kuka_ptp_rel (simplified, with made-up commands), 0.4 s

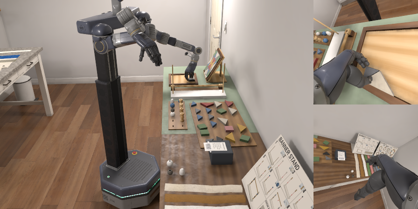R joints -8 107 63 74 -64 -101 -55, 545 -404 538, 3 0 -100, 100 -9 3, 96, tips 15 -12 123, 21 106 124, 4 106 125, -13 107 122, -28 104 102. L joints 86 63 -97 43 90 -86 -147, 277 580 39, 5 21 -98, 24 94 22, 32, tips 15 -23 124, 24 -71 125, 6 -71 125, -10 -41 63, -22 -40 57. Torso joints 756. Base. Camera 1319 -1547 1009, -49 74 -46, 85 53 -4

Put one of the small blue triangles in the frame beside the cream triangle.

L: PTP_REL {A1 -0.90, A2 0.13, A3 0.45, A4 -1.84, A5 0.19, A6 -0.20, A7 -1.06}
L: GRIP(32.4)
L: SET_ring({ring_x 0.1, ring_y 1.3, ring_z 2.0})
L: SET_little({little_x 0.2, little_y -0.1, little_z 1.2})
